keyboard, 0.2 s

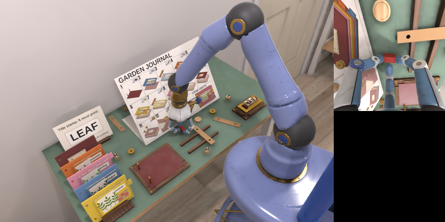R -12 883 739, -1 100 0, 3 0 -100, 21, tips 0 -23 146, 17 13 146, -9 5 142. Base. Camera 908, -6 72 69, 100 8 0

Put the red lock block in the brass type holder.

> a1 r11 x15
